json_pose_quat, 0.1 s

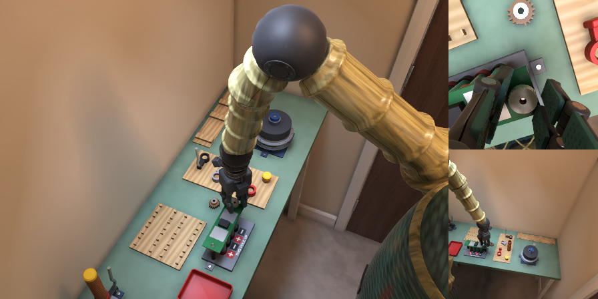R 585 -193 112, 0 1 -100, -58 -82 0, 33. Base. Camera 280 463 1195, 30 -58 -76, -89 -45 0
{"arm": {"position": [0.585, -0.193, 0.112], "rotation": [0.002, -0.953, 0.302, 0.001], "gripper": 0.033}, "base": [0.000, 0.000, 0.000]}

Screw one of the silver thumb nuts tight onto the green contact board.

{"arm": {"position": [0.585, -0.194, 0.113], "rotation": [0.002, -0.986, 0.167, 0.001]}}
